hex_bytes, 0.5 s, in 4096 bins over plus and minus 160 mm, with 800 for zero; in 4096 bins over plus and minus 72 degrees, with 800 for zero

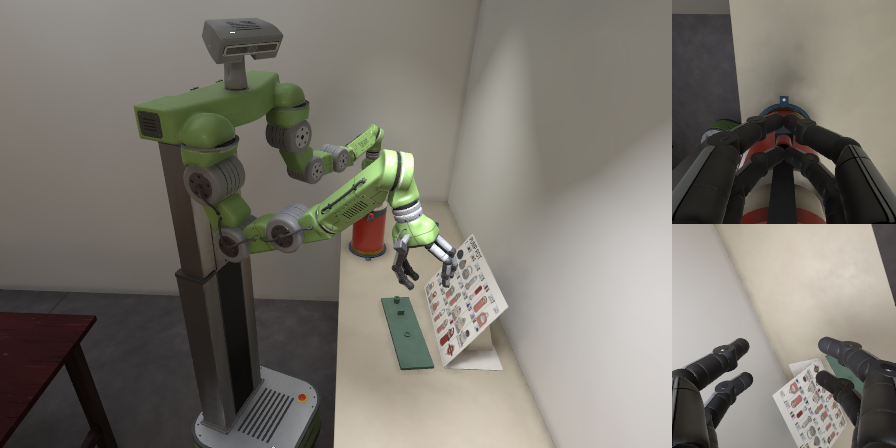R 215 559 757, 37 91 -17, -82 41 40, 64, tips 19 -40 146, 18 40 146, -18 40 146, -18 -40 146. L 176 836 1819, -1 100 0, 100 1 -4, 0, tips 18 6 148, 18 -7 148, -18 -6 147, -18 8 147. Base. Camera 1086, 1 49 87, 100 -2 0

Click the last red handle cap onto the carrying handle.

8048037FD8008008007DB8008008008008008008008008008008008007F17FC883800800800FFF8007DA7F08008507E18008457E48007E77E7800800800
